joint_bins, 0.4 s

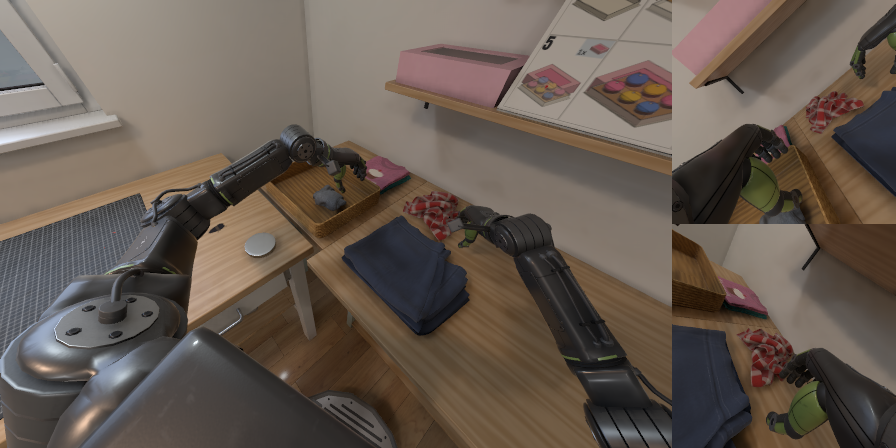R joints 49 19 -44 89 24 -66 28, 627 -67 964, 23 7 -97, 93 28 25, 51, tips 15 14 124, 21 79 125, 4 80 126, -12 80 122, -28 82 109. L joints 55 53 -44 94 66 -55 5, 604 264 1038, 24 -11 -96, -87 42 -27, 55, tips 15 -12 124, 21 -82 126, 4 -82 125, -12 -82 122, -27 -84 109. Torso joints 462. Base. Head 29 46. Camera 95 40 1432, 61 33 -72, 48 -88 0

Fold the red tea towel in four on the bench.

148 87 123 56 100 141 145 135 128 128 128 128 128 128 128 128 128 128 128 128 128 128 128 133 118 119 129 132 132 122 146 128 128 128 128 128 128 128 128 128 128 128 128 128 128 128 127 128 128 128 128 128
